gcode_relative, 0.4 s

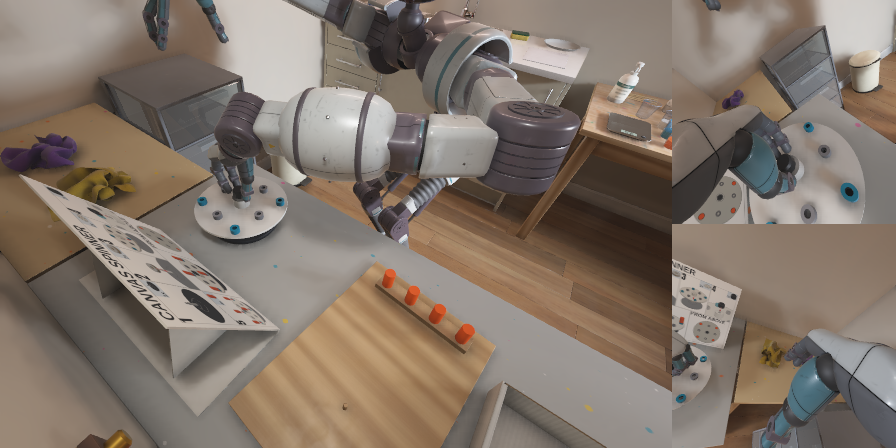R 748 -105 1160, 0 0 -100, 100 0 0, 119, tips 21 -14 152, 30 130 154, 6 130 155. L 763 171 907, -1 1 -100, -34 94 1, 35, tips 21 -30 154, 34 -85 155, 8 -85 154. Camera 860 782 1405, -37 -59 -72, -87 48 6

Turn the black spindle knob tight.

T1 G91 G1 X0.0 Y0.5 Z0.0
T2 G91 G1 X-1.1 Y0.7 Z0.3 A0.2 B-0.1 C27.5 S34.8
